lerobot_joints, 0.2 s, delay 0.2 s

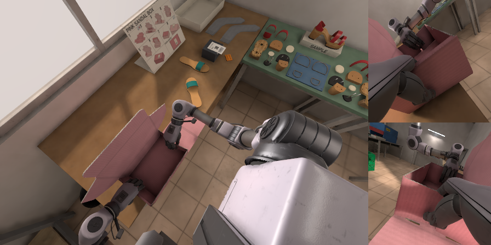R joints -1 16 88 -109 102 99, 308 -139 861, -29 29 -91, 2 95 30, 0, tips 15 39 123, 21 51 124, 5 53 124, -11 53 122, -29 50 110. L joints -4 16 100 -120 93 96, 336 142 859, 0 -11 -99, 0 99 -11, 12, tips 14 -41 124, 22 -67 124, 5 -68 123, -13 -68 121, -32 -68 109. Torso joints 503. Base. Camera 191 -46 1591, 20 -30 -93, -83 -56 0
{"right_j1.pos": -0.7, "right_j2.pos": 16.2, "right_j3.pos": 88.0, "right_j4.pos": -108.6, "right_j5.pos": 101.8, "right_j6.pos": 98.8, "right_grip.pos": 0, "right_thumb_x.pos": 14.9, "right_thumb_y.pos": 39.4, "right_thumb_z.pos": 123.4, "right_index_x.pos": 20.8, "right_index_y.pos": 50.9, "right_index_z.pos": 124.0, "right_middle_x.pos": 5.0, "right_middle_y.pos": 52.5, "right_middle_z.pos": 124.3, "right_ring_x.pos": -11.3, "right_ring_y.pos": 52.8, "right_ring_z.pos": 121.7, "right_little_x.pos": -28.6, "right_little_y.pos": 49.8, "right_little_z.pos": 109.6, "left_j1.pos": -3.9, "left_j2.pos": 16.4, "left_j3.pos": 100.5, "left_j4.pos": -120.1, "left_j5.pos": 92.7, "left_j6.pos": 96.4, "left_grip.pos": 12, "left_thumb_x.pos": 14.3, "left_thumb_y.pos": -40.7, "left_thumb_z.pos": 123.7, "left_index_x.pos": 22.3, "left_index_y.pos": -66.9, "left_index_z.pos": 124.5, "left_middle_x.pos": 5.0, "left_middle_y.pos": -67.8, "left_middle_z.pos": 123.4, "left_ring_x.pos": -12.7, "left_ring_y.pos": -68.2, "left_ring_z.pos": 121.4, "left_little_x.pos": -32.4, "left_little_y.pos": -67.6, "left_little_z.pos": 109.5, "t1.pos": 503.2, "forward.pos": 0.0, "left.pos": 0.0, "turn_left.pos": 0.0}

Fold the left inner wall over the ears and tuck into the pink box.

{"right_j1.pos": -0.8, "right_j2.pos": 15.8, "right_j3.pos": 87.1, "right_j4.pos": -108.8, "right_j5.pos": 101.7, "right_j6.pos": 98.7, "right_grip.pos": 0, "right_thumb_x.pos": 19.5, "right_thumb_y.pos": 66.6, "right_thumb_z.pos": 111.3, "right_index_x.pos": 19.0, "right_index_y.pos": 32.2, "right_index_z.pos": 113.9, "right_middle_x.pos": 5.0, "right_middle_y.pos": 36.5, "right_middle_z.pos": 112.7, "right_ring_x.pos": -11.3, "right_ring_y.pos": 46.8, "right_ring_z.pos": 118.7, "right_little_x.pos": -28.8, "right_little_y.pos": 50.5, "right_little_z.pos": 109.6, "left_j1.pos": -4.8, "left_j2.pos": 18.4, "left_j3.pos": 97.8, "left_j4.pos": -112.7, "left_j5.pos": 89.9, "left_j6.pos": 93.7, "left_grip.pos": 0, "left_thumb_x.pos": 20.3, "left_thumb_y.pos": -71.7, "left_thumb_z.pos": 107.2, "left_index_x.pos": 23.4, "left_index_y.pos": -56.2, "left_index_z.pos": 121.6, "left_middle_x.pos": 4.0, "left_middle_y.pos": -63.6, "left_middle_z.pos": 122.0, "left_ring_x.pos": -14.7, "left_ring_y.pos": -65.9, "left_ring_z.pos": 121.2, "left_little_x.pos": -32.4, "left_little_y.pos": -65.5, "left_little_z.pos": 109.2, "t1.pos": 503.0, "forward.pos": 0.0, "left.pos": 0.0, "turn_left.pos": 0.0}
